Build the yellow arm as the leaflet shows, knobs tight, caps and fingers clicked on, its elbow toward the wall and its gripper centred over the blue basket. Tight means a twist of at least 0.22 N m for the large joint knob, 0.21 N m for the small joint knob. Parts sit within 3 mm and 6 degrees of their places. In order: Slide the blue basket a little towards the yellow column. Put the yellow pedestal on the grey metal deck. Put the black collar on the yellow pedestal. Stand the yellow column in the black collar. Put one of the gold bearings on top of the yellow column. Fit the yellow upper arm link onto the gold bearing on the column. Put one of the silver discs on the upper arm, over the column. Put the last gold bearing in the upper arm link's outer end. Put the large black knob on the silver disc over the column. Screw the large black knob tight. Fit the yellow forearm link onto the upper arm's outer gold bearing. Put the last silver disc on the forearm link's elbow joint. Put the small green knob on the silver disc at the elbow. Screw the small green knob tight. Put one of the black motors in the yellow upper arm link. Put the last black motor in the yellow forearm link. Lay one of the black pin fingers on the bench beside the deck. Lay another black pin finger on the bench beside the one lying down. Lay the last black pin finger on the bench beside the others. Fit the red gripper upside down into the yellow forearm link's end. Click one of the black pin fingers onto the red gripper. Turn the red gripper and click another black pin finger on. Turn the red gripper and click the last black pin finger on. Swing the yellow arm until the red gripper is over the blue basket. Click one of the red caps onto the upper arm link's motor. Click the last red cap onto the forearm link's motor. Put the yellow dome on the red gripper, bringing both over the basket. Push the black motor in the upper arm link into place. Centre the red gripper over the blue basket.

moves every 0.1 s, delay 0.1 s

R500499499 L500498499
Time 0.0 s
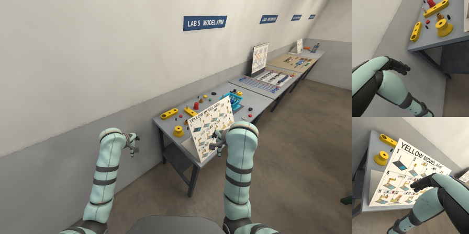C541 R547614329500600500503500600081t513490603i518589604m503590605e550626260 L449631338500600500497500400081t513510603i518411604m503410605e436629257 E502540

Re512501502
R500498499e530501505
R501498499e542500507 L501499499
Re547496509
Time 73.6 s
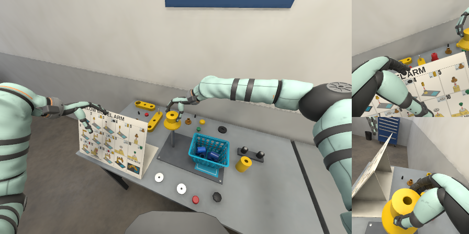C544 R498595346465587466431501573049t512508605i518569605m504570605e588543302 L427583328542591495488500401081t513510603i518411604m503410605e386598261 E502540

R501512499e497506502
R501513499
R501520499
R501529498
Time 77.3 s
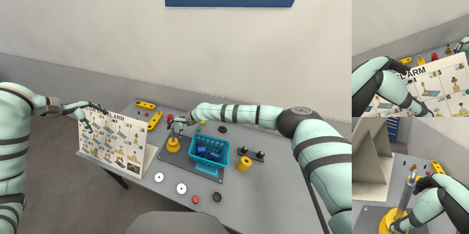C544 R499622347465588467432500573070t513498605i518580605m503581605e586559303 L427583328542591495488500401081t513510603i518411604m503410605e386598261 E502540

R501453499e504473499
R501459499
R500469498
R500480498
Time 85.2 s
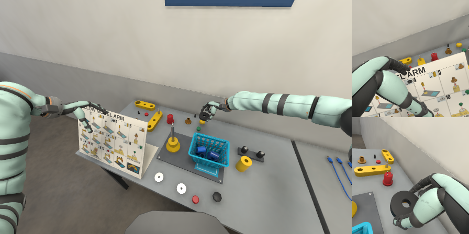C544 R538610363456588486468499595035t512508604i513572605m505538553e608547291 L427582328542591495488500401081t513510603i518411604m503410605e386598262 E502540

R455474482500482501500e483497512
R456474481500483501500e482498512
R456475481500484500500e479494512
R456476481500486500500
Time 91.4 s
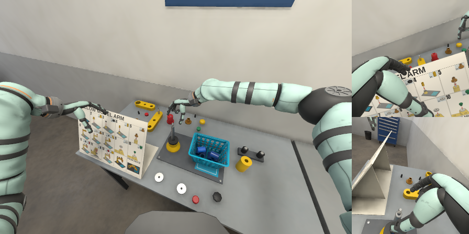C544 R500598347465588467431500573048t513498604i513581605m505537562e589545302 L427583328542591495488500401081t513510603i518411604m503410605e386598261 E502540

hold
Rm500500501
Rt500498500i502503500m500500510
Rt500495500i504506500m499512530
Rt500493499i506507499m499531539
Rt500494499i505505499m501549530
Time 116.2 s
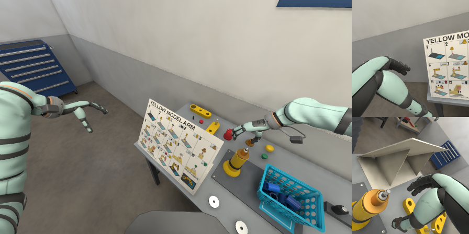C544 R575609325499600498406500534064t512501604i520578605m505578605e630543260 L427582328542591495488500401081t513510603i518411604m503410605e386598262 E502540

R498526540502511500500
R496526539502511499500
R491526538502511499500e480519531
R486527538502511499500e476517532
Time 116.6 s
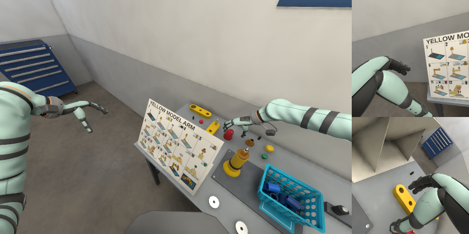C544 R574619341499600498411500546071t513498604i520581605m505582605e624553273 L427582328542591495488500401081t513510603i518411604m503410605e386598262 E502540

R483526537502510499500
R482526536501510499500
R481526535501509499500
R482524534502508499500
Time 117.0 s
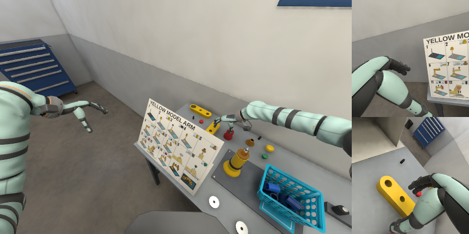C544 R567633360499600498420500560071t513498604i520581605m505582605e613561286 L427582328542591495488500401081t513510603i518411604m503410605e386597262 E502540

R486520527502505499500
R490515518
R495508509
hold
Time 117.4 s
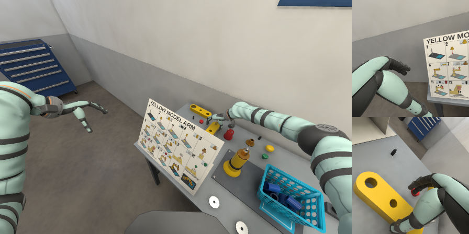C544 R561642372500600499425501566071t513498604i520581605m505582605e599570294 L427582328542591495488500401081t513510603i518411604m503410605e386597261 E502540

hold
R500498498501501500500
hold
hold
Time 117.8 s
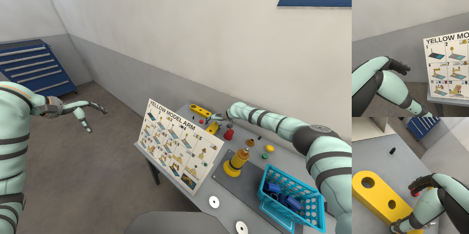C544 R561643373500600500425500566071t513498604i520581605m505582605e598571295 L427582328542591495488500401081t513510603i518411604m503410605e386597261 E502540

R501507499
R501515499t500504500i500496500m500497500
R501517499t500506501i500497501m500498500
R500516499t500514501i500493501m500494500
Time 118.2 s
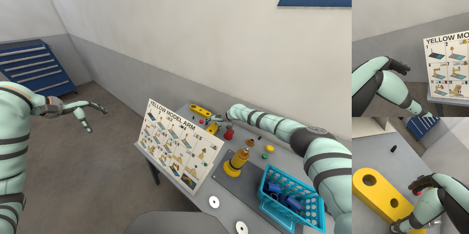C544 R561647374500600500425500567070t513498604i520580605m505581605e597574295 L427582328542591495488500401081t513510603i518411604m503410605e386598261 E502540

R500515499t500502500i500498500m500499500
R501512499t500497500m500498500
R500506499
hold
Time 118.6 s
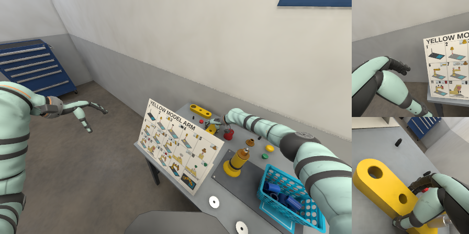C544 R561654374500600500425500567060t513504605i520576605m505578605e593579295 L427582328542591495488500401081t513510603i518411604m503410605e386597261 E502540

hold
Rt500502500i500497500m500497500
R500498498500499500500t500507500i500495500m500492500
Rt500510500i500495500m500495500
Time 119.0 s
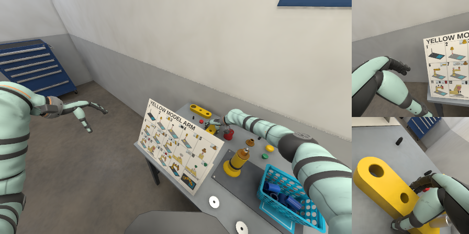C544 R561654374500600500425500567062t513502605i520576605m505576605e592580295 L427582328542591495488500401081t513510603i518411604m503410605e386597261 E502540

Rt500504500i500495500m500495500
Rt500498500i500495500m501500500
Rt500504500i500497500m500497500
Rt501520498i499492500m500491499
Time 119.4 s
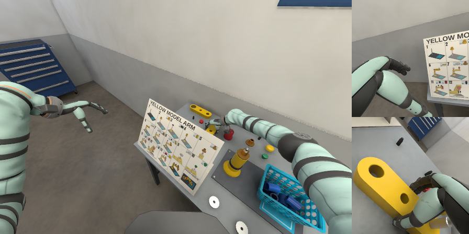C544 R561654374500600500425500566052t512506605i520570605m505571605e592580295 L427582328542591495488500401081t513510603i518411604m503410605e386597261 E502540

Rt503534493i499486499m500485497
R500496499t503536491i499484498m500484496
R500486499t503536490i499481497m499481495
R500474499e510480502
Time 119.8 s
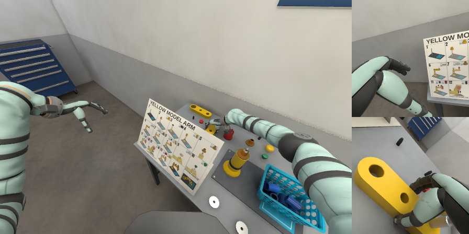C544 R561653374500600500425500566048t513510605i520570606m506570605e592580295 L427582328542591495488500401081t513510603i518411604m503410605e386597261 E502540

R501464498500502500500t502532491i498482497m499483495
R501456498500504500500t502528494i498485498m500485497
R500451498500507500500t501523496i499487499m500488498
R500450499500508500500t501519497i500490499m500490498
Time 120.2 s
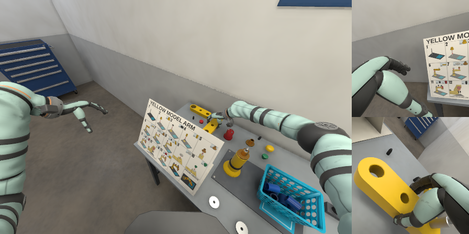C544 R561638374500600500428500569048t513509605i520570605m505570605e599568295 L427582328542591495488500401081t513510603i518411604m503410605e386598261 E502540

R500457499500507500500t501516498i500492499m500492498e507468499
R500469499499504500500t501514498i499493499e502477500
R500482499t501516498i499492499
Rt501521497i499489499m500489498
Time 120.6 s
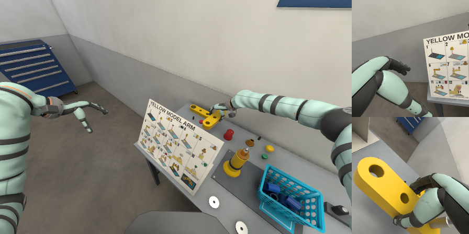C544 R561622374501600500434500575049t513508604i520570605m506570605e604554294 L427583328542591495488500401081t513510603i518411604m503410605e386598261 E502540

Rt501526496i499487499m500487498
Rt501527495m499487497
B500500499
Rt502526495 B499498491
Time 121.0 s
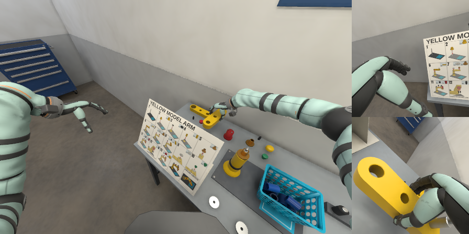C544 R561622374501600500434501575048t512509605i520570605m505570605e604553294 L427582328542591495488500401081t513510603i518411604m503410605e386598261 E502540

B497494476
B495489460
B493486447
Rt501525496 B491484438
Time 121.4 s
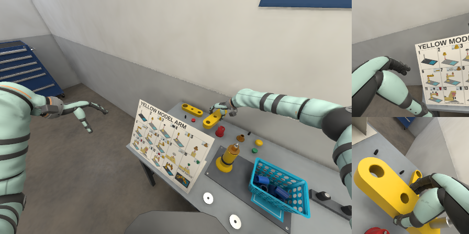C544 R562622373501600500434501575048t513509605i520570605m505570605e603553296 L428583327542591495488500401081t513510603i518411604m503410605e386598259 E502540

B490483435
Rt501523496i499488499m500488498 B491483438
Rt501522496i499489499m500489498 B493485445
B494489457
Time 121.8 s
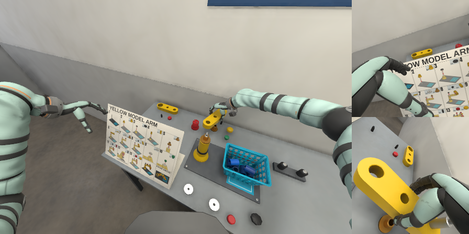C544 R560622374500600500434500575048t512509605i520570605m505570605e601553297 L427582328542591495488500401081t513510603i518411604m503410605e383598259 E502540

B496493472
Rt501523496
hold
hold
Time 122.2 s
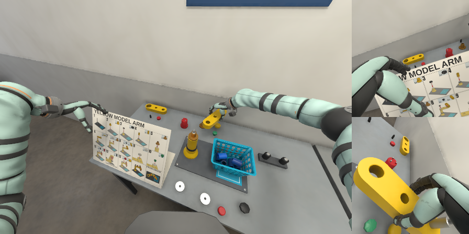C544 R560622374500600500434500575048t512509604i520570605m505570605e603553294 L427582328542591495488500401081t513510603i518411604m503410605e385598262 E502540

hold
hold
hold
hold
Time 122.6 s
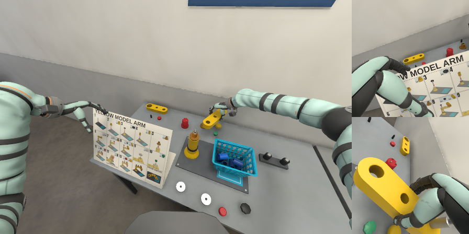C544 R561622374501600500434501575048t512509604i520570605m505570605e604553294 L427583328542591495488500401081t513510603i518411604m503410605e386598261 E502540

hold
hold
R507491487500502500500
R515484474500506500500
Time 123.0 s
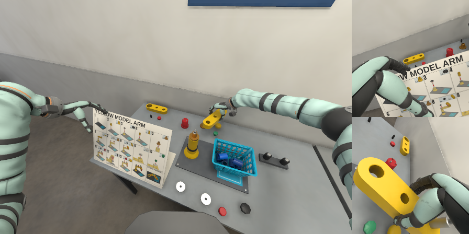C544 R561622374501600500434501575048t512509604i520570605m505570605e604553294 L427582328542591495488500401081t513510603i518411604m503410605e386598261 E502540

R521480465500511500500
R523479461500516500500
R521481462500519500500
R518482465499519501500
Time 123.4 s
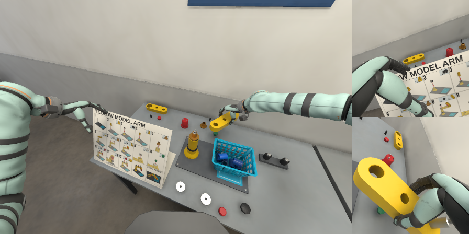C544 R569615361501600501447500585048t512509604i520570605m505570605e615540283 L427582328542591495488500401081t513510603i518411604m503410605e386598261 E502540

R515483467498519500500
R512483469499519500500
R507481470500519500500
R501480470500519500500
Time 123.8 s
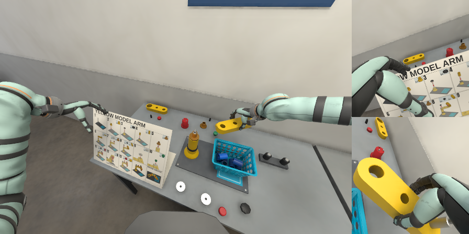C544 R576608347500600500474500597048t512509604i520570605m505570605e622531271 L427583328542591495488500401081t513510603i518411604m503410605e386598262 E502540

R492479473499519500500
R483479477499519500500
R476481482500519500500e488486512
R471482486500519499500e480483522
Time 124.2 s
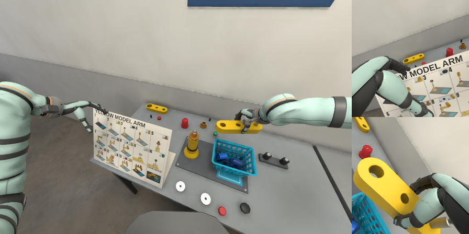C544 R571599335500600500506500600048t512509604i520570605m505570605e624527266 L427582328542591495488500401081t513510603i518411604m503410605e386598262 E502540

R467483488499519499500e472481529
R464483489499519500500
R460483489500519500500
R458486488500518500500
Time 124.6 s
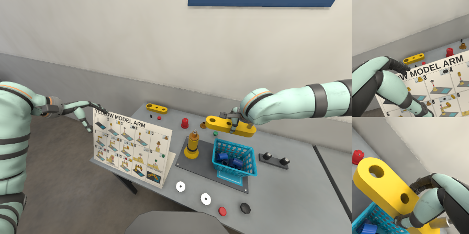C544 R557592330500600500535500594048t512509604i520570605m505570605e613519276 L427582328542591495488500401081t513510603i518411604m503410605e386598262 E502540

R460497489500514499500
R467510491500509499500
R481519494500505500500
R495521497
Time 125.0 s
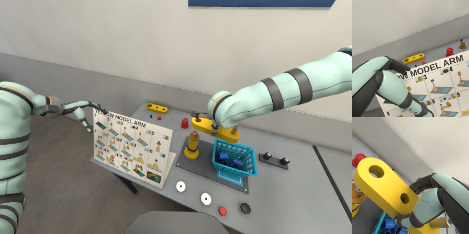C544 R541593326501600500552499586048t512509604i520570605m505570605e593512289 L427583328542591495488500401081t513510603i518411604m503410605e387598262 E502540

R501512498
R502503498
hold
hold
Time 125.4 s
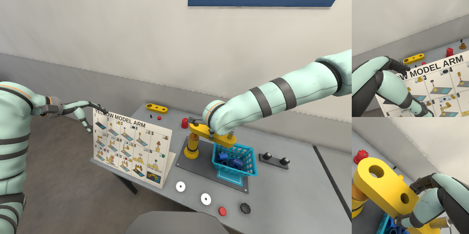C544 R540599326500600500552500585048t512509604i520570605m505570605e589515292 L427582328542591495488500401081t513510603i518411604m503410605e386598262 E502540

R499498501498500497500
R498500502496500494500
R497501501495499492500
R497501501496500492500
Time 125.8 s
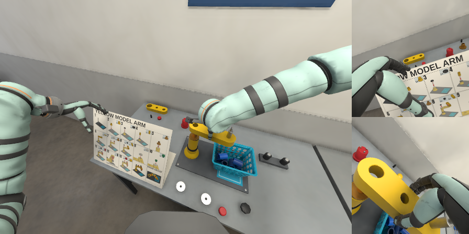C544 R540599326506600496552500585048t512509604i520570605m505570605e587515294 L427583328542591495488500401081t513510603i518411604m503410605e386598262 E502540

R498503501497500493500
R498506500497500495500
R499506499498500496500
R501504499498500496500
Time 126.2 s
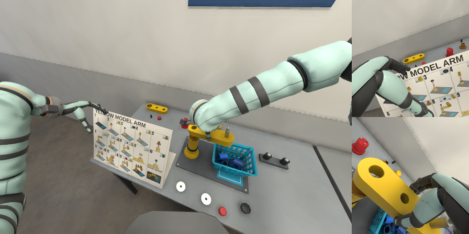C544 R539601327515598491552500585048t512509604i520570605m505570605e580515296 L427583328542591495488500401081t513510603i518411604m503410605e386598262 E502540

R503502498t502522497
R505499497
R504499497
R502500498
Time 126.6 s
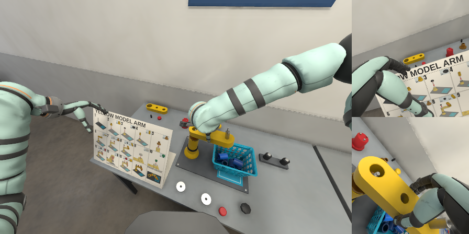C544 R540603326519598489552499585049t513508605i520570605m505570605e578516297 L427583328542591495488500401081t513510603i518411604m503410605e386598261 E502540

R502502498500500501500t501524496
R502503498501500502500t501525495i499488498m500488497
R502504498502500502500t501526495
R502506498502500503500
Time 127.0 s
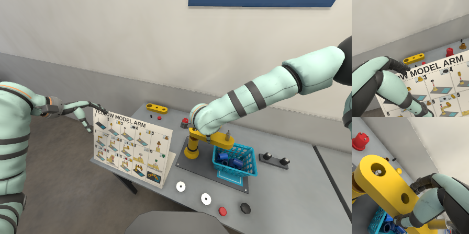C544 R540605326517598490552499585048t513509605i520570605m505570605e579517298 L427583328542591495488500401081t513510603i518411604m503410605e386598262 E502540

R502507498502500503500t501525496
R501507499502500503500i499488499
R501507499t501524496
R501507499501500502500t501523496i500489499
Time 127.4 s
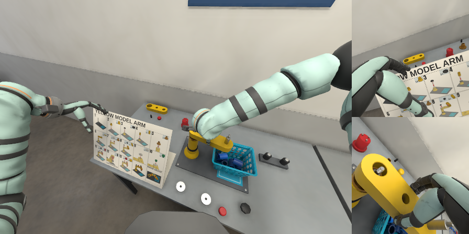C544 R540608326513599493552499585048t513509605i520570605m505570605e580519298 L427582328542591495488500401081t513510603i518411604m503410605e386598262 E502540

R501506499t501522497m500489498
R501505499501500501500t501521497
R500504498i499490499
R500502498t501522497
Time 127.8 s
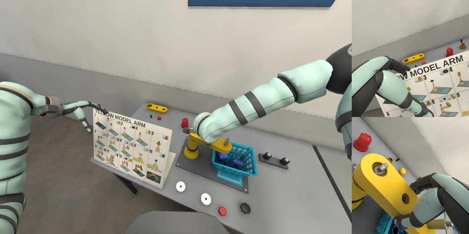C544 R540612326511599494552499585049t512509605i520570605m506570605e581522299 L427582328542591495488500401081t513510603i518411604m503410605e386598262 E502540

R500500499500500501500
Rt501524496i499488499m500488497
hold
Rt502525495m499487497
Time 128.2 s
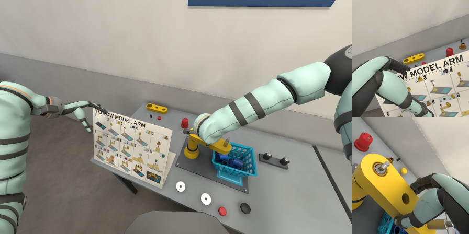C544 R540613326510599494552500585048t512509605i520570605m506570605e581523300 L427582328542591495488500401081t513510603i518411604m503410605e386598262 E502540

Rt501519497i499491499m499490498
Rt500506500i500497500m500497500
Rt500499500i500501500m501500500
Rt500499500i500501500m501501500
Rt500499500i500502500m500502500
Rt500498500i500502500m500503500
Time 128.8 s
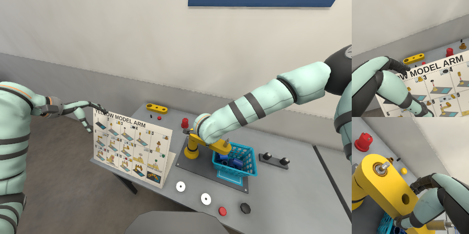C544 R540613326510599494552500585052t512506605i520571605m506571606e581523300 L427583328542591495488500401081t513510603i518411604m503410605e386598262 E502540

Rt500495500i500505500m500505500
Rt501496500i500503500m500503500
Rt501498500
hold
R502497499t500498500i500503500m500503499
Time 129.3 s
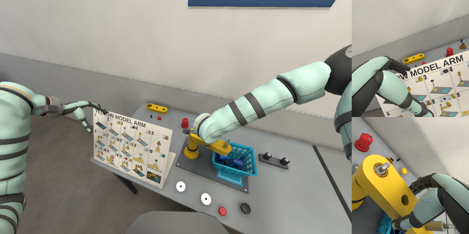C544 R540613326510599494552500585060t513502605i520575605m506575606e581523300 L427583328542591495488500401081t513510603i518411604m503410605e386598262 E502540

R501486499t500495500i500506500m500506499
R500472498500499500500t500499500i500499500m499500500
R496461496501496500500t500507500i500494500m500495500
R490458493501493500500t500501500i500497500m500498500
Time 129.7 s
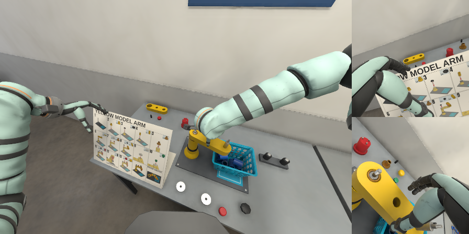C544 R540604326510599494551500586065t513500605i520577605m505578605e582518297 L427583328542591495488500401081t513510603i518411604m503410605e386598261 E502540

R481471489500488500500t500504500i500497500m500498500
R474489487500484501500t500500499i500501500
R473502487500482501500t500501500
R475509487500481501500
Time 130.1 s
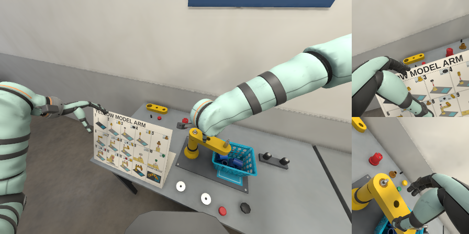C544 R530595322511599497533499594058t513504604i520574605m505575605e581511294 L427583328542591495488500401081t513510603i518411604m503410605e386598262 E502540

R478511488500481502500
R480512488500481502500
R482513488500482502500
R483513488500482502500
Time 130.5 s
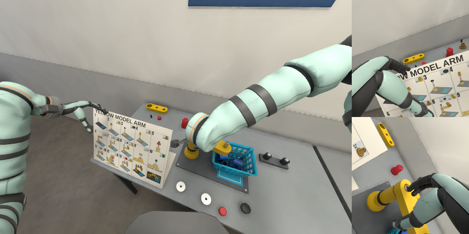C544 R520601317510600500504499600059t513504605i520575605m505575605e578516297 L427583328542591495488500401081t513510603i518411604m503410605e386598262 E502540

R484514488500481502500
R486515488499481502500
R488515488499482502500
R490516487500482502500
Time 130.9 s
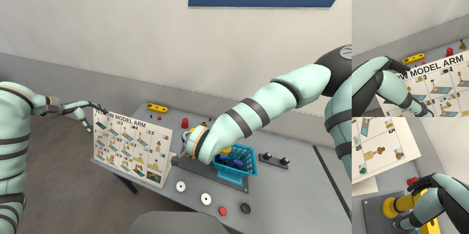C544 R514606313508600502479500598059t513504605i520575605m505575605e578524301 L427583328542591495488500401081t513510603i518411604m503410605e386598262 E502540

R493516485500481501500
R495516484499481501500
R498517485499482502500
R502517485499482502500
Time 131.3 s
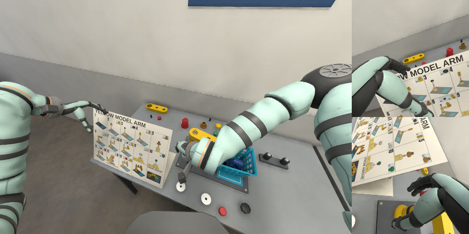C544 R509615306505600503449500586059t513504605i520575605m505575605e581533303 L427583328542591495488500401081t513510603i518411604m503410605e386598262 E502540

R505517484499481501500
R507516484499481501500
R510515484499482501500
R512515485499482501500
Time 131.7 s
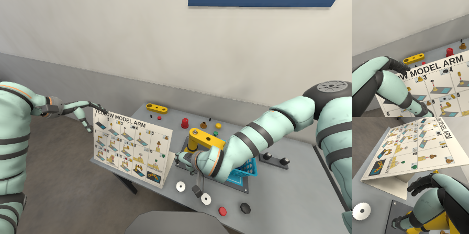C544 R511623299503600503427500568059t513504605i520575605m505575605e588542302 L427583328542591495488500401081t513510603i518411604m503410605e386598262 E502540

R514515485499482501500
R516514485499482501500
R517514485499481501500
R519514485498481501500e514498491
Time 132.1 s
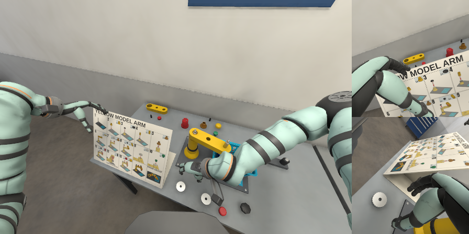C544 R517630293501600503410500545059t513504605i520575605m505575605e597546298 L427583328542591495488500401081t513510603i518411604m503410605e386598262 E502540

R520515484498482500500e512496493
R521516483499482500500e509498494
R523518482499482500500
R524519481498483500500
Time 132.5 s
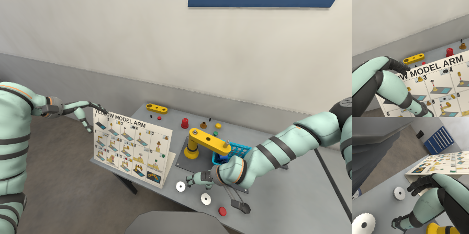C544 R526638286500600501402500517059t513504605i520575605m505575605e603546295 L427583328542591495488500401081t513510603i518411604m503410605e386598262 E502540

R522518482499488500500
R518515486500494499500
R510508491
hold
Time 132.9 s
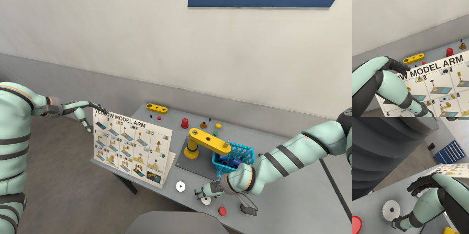C544 R534645279500600500400500502059t513504605i520575605m505575605e607549292 L427583328542591495488500401081t513510603i518411604m503410605e386598262 E502540

hold
hold
R500507500
R500515500t500502500i500497500m500497500
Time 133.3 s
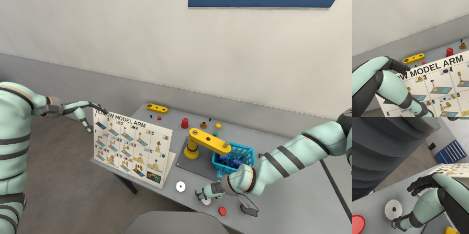C544 R535646279500600500400500502059t513504605i520575605m505575605e608550291 L427583328542591495488500401081t513510603i518411604m503410605e386598262 E502540

R500518500499500501500t500503500m500498500
R500517499t501515499i500492500m500493499
R500515499t500500499i500499500m500499500
R500512499t500498500
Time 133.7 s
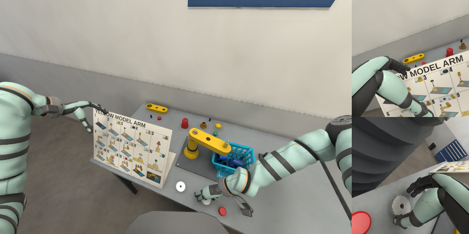C544 R534654279500600499400500502046t513512605i520570605m505570605e608557291 L427583328542591495488500401081t513510603i518411604m503410605e386598262 E502540

R500506499
hold
hold
Rt500503500i500497500m500497500
Rt500508500i500491500m500492500
